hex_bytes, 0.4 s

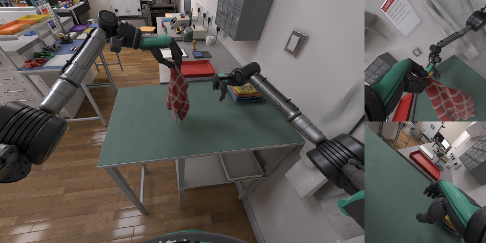R 175 418 585, -3 99 17, -22 -17 96, 59, tips 15 10 124, 21 84 125, 4 84 125, -13 84 121, -28 87 109. L -24 241 491, 46 88 8, -87 47 -14, 0, tips 16 -48 121, 22 -57 125, 4 -54 125, -13 -51 122, -27 -52 109. Base. Head -8 45. Camera 1423, 0 73 69, 100 0 0

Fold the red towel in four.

80080080080080080060B80080080080080080080080080080080080080080080086D8C2887800800800FFF800800800800800800800800800800800800800800800800800800800800
